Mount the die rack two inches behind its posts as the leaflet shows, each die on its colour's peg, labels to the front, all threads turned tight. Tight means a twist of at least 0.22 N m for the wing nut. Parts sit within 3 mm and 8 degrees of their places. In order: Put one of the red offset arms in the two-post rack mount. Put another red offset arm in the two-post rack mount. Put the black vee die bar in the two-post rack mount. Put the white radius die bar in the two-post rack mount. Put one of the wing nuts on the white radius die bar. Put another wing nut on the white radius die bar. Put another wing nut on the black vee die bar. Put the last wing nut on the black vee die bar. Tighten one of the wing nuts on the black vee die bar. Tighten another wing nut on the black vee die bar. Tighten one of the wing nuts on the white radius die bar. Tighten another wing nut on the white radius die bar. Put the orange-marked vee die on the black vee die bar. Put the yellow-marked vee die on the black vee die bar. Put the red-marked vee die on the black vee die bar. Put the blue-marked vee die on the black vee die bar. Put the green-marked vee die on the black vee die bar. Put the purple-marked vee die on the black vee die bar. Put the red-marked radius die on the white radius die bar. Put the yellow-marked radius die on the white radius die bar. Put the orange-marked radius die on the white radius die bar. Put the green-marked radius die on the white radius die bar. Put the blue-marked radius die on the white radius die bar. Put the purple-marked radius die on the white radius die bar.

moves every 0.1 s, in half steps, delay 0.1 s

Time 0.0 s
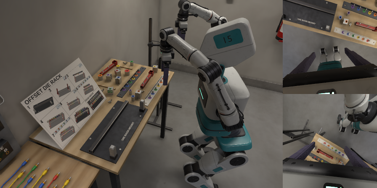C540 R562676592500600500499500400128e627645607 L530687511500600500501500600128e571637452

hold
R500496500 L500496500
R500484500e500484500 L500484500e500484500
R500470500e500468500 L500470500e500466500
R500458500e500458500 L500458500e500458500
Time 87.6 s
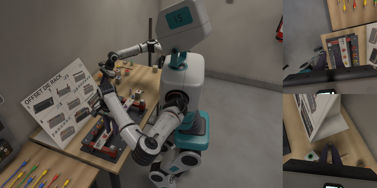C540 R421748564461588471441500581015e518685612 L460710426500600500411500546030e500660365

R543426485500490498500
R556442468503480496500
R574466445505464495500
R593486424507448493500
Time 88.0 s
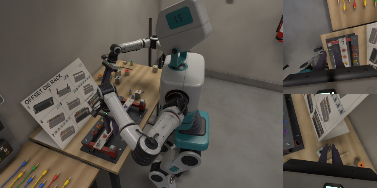C540 R432734559465589469432499574015e522680616 L460710426500600500411500546030e500660365

R603494415505440495500
R605496413501436494500e498494500
R605496411497436495500
R603494411494436497500
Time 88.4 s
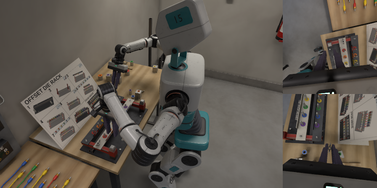C540 R452732543482591462409500542015e522679616 L460710426500600500411500546030e500661365

R596496418494442499500 L500500500
R582496430492450501500
R560498451492464499500
R537498469494478499500
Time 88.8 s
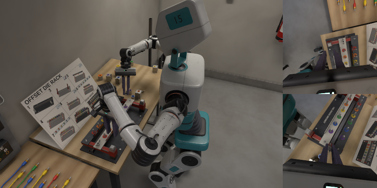C540 R474731524502589454400500497015e519681614 L460710426500600500411500546030e500661365

R517498484496490499500
hold
hold
hold
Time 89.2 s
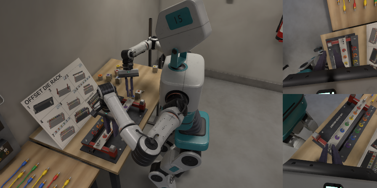C540 R477731521505588452401500490015e519682614 L460710426500600500411500546030e500661365

hold
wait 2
R501508494
R500514488
R500516486
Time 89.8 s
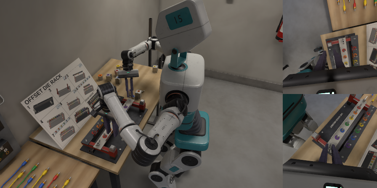C540 R478733520506588452401501490015e518682613 L460710426500600500411500546030e500661365

R500516490500500502500
R499514496
R500512500
R500508500
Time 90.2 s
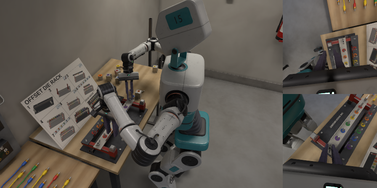C540 R477736519505588452401500490015e517684613 L460710426500600500411500546030e500661365

R500506500
hold
R500504500
hold
hold
R500504500500500500515
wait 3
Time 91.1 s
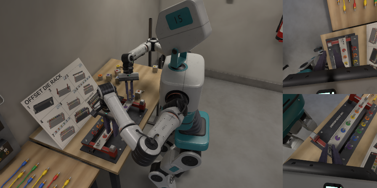C540 R477736519505588452401500490015e517684613 L460710426500600500411500546030e500661365

hold
hold
hold
hold
R500486500 L504502515502500500528
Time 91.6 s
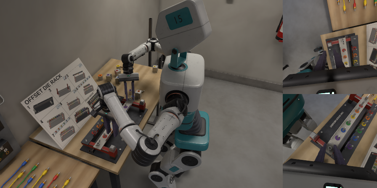C540 R477737519505588452401500490030e518684613 L460710426500600500411500546030e500661365

R500468502 L509504532504500499500e491482509
R503456509502500500500 L519510560507500497500
R506452523506500501500 L525514587509498495500
R518460553512500500500 L529518608511498496500
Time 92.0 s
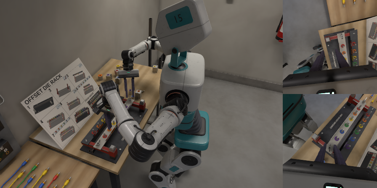C540 R478728521504589454401500490030e518679613 L464712439502600504411500545058e495656369

R527470585518500501500 L533518621513498496500e451456553
R534474607522498501500 L537518625515498494500e450456561
R540474620524498502500 L539518626515498494500e447464568
R539472626526500502500 L537518625515498494500e445472576
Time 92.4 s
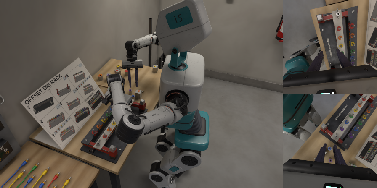C540 R485721544503595468401499490030e531674621 L472717466505599513410499544058e483646383

R541470626526500500500 L537518625515498492500e449476581
R541470626526500500500 L535518625517496493500e454482588
R539472626526500500500 L535518625517496495500e457488592
R536472615526500500500 L536516627515498494500e460494597
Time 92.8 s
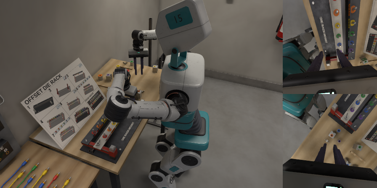C540 R494715571501599486401500490030e549671626 L480721493510597523409499542058e472641404

R531476600522500501500 L535516627515498494500e466498600
R523484574516500501500 L535518625515498494500e474502601
R513490545510498500500 L535516625517498495500e480508600
R505494521506498499500 L535516627517498495500e486514601
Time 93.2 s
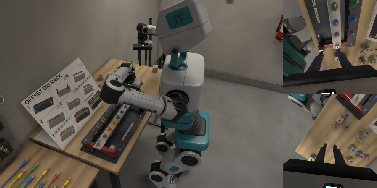C540 R499711588500600498401500490030e558671627 L488725521514594532409499541058e466641427

L535518627515496492500e494518602
L531526622515496494500
L526538616513498496500
L513554595511498496500
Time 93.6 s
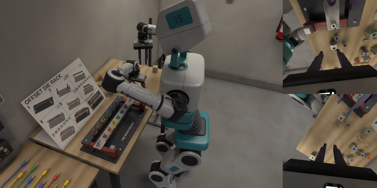C540 R499710589500600499401500489030e558671627 L495731547518590541408500539058e465647450

L503564571
L497554544
L494536523504500501500
L494516509
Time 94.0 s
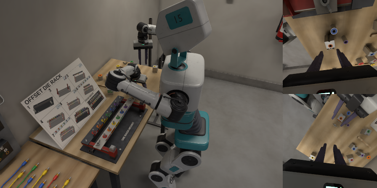C540 R499710589500600500401500489030e557671627 L495742558519588544408501539058e465656460

hold
hold
L498500500
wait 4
L501510504
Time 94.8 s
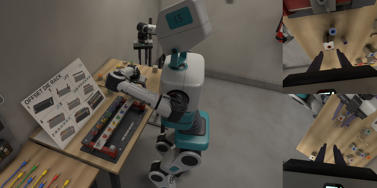C540 R499710589501600499401500489030e557671627 L495743558519588544408500538058e465656460

L504520511
L507530517500502500500
L509536520
L508532515
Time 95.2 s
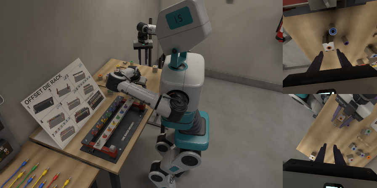C540 R499710589501600499401500489030e557671627 L496748561519588544408500539058e466661465

L505520509
L501508504
L500502502
hold
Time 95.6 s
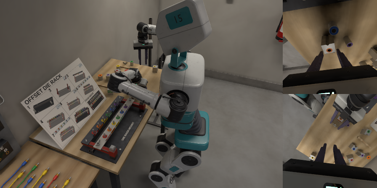C540 R499710589501600499401500489030e557671627 L497752563519588544408500539058e467662467

L500500500500500500460
L500500500500500500460
L500500500500500500460
hold
L500500500500500500460
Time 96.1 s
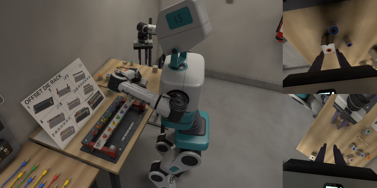C540 R499710589501600499401500489030e557671627 L497752563519588544408500539039e467662467

L500500500500500500490
L500500500500500500490
L500500500500500500490
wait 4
L500486500
L498468498
L495442491
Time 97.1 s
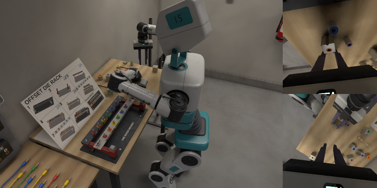C540 R499710589501600499401500489030e557671627 L497750563519588544408500539039e467661466

L491424480
L478420458e491454444
L464428436
L453448416
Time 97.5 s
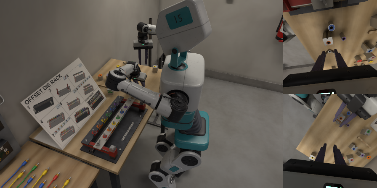C540 R499710589501600499401500489030e558671627 L494736558518588544408500539039e466653458

L445468400
L442478394
L442480394498502500500
L442482394e505508389
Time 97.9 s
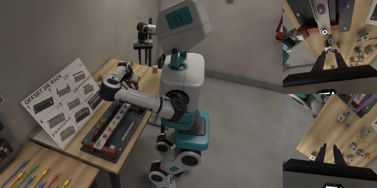C540 R499710589501600499401500489030e558671627 L481726534519587545408499539039e462651427

L442484394e515506395
L442482394
L442482392
L440484391
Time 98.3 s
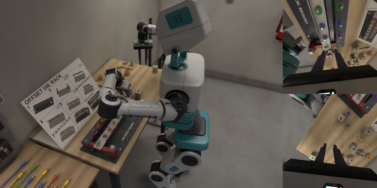C540 R499710589500600499401500489030e558671627 L468721511519587545408499540039e466654404

L440484393
L438486395498502500500
L436488395e533516443
L433492396e532510452
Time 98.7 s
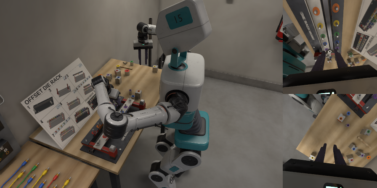C540 R499710589500600499401500489030e558671627 L454717487519587545409499540039e474659387

L431494396e526512464
L429496398e521516471
L427500397e513512482
L425502397498502500500e505506493
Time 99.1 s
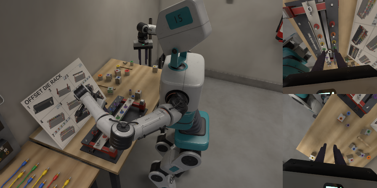C540 R499710589500600499401500489030e558671627 L439715465519587545409500541039e479662381

L427504401
L434514408
L440526420
L456546442
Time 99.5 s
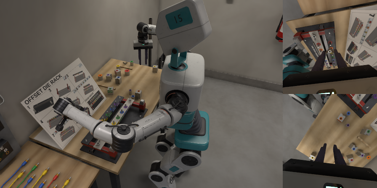C540 R499710589500600499401500489030e558671627 L424717444520587545409500541039e478664381

L473562465
L487556482
L495540493
L498520498
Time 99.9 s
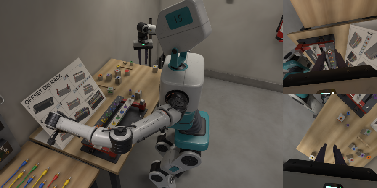C540 R499710589500600499401500489030e557671627 L419728437520588544409500541039e476668382

hold
hold
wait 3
L505508507
L508514511
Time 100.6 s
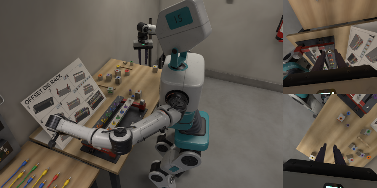C540 R499710589501600499401500489030e557671627 L419730437520588544409500541039e477669382

L508516511
L505516509
L503514507
L502512502
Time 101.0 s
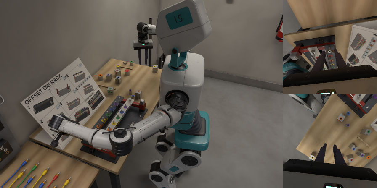C540 R499710589501600499401500489030e557671627 L421733439520588544409500541039e477670381

L500510500
L500508498
hold
hold
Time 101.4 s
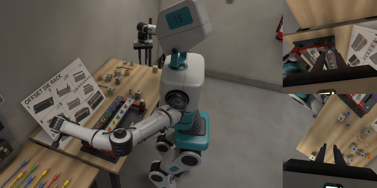C540 R499710589500600499401500489030e557671627 L421734440520588544409500541039e477670382

L500506498500500502510
Le502492498
hold
L500500502
hold
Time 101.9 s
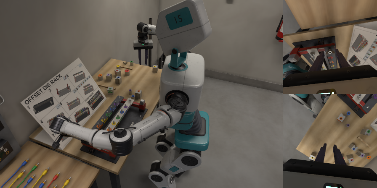C540 R499710589501600499401500489030e557671627 L421735439520588544409500541049e477670381

hold
hold
R494506513500508502506 L500484500
R485514528500520502500 L502470498
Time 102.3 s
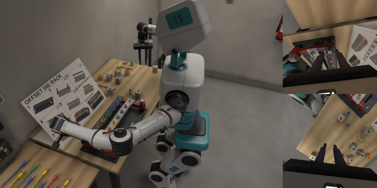C540 R499710589500600499401500490030e557671627 L421735439519588544409499541049e477669381

R473526554499536504500 L513458496496500501500
R461534577499552508500 L530454491489500504500
R455542594498562510500 L560454481480500509500
R449546605498568512500 L586456471472500512500
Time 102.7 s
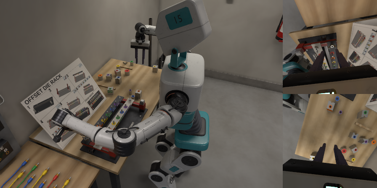C540 R491718605495600499404496528036e562674627 L428724437515592536409499541049e483665376

R446548609496570512500 L601456465468500513500
R444550611494572511500e496502497 L607456464465502515500
R444550611494572513500 L601458465466502513500
R444548611494572513500 L588464469470500509500
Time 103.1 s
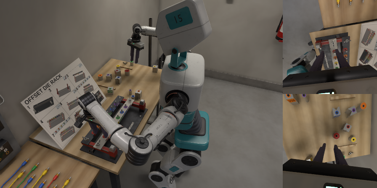C540 R480728626488599498428493569036e562675627 L448716431505599515409498542049e494664368

R444548611492572511500 L562474477479500505500
R444548609490570513500 L537484486488500502500
R448544599490564513500 L517494493494500499500
R456538588492556511500 L506498499
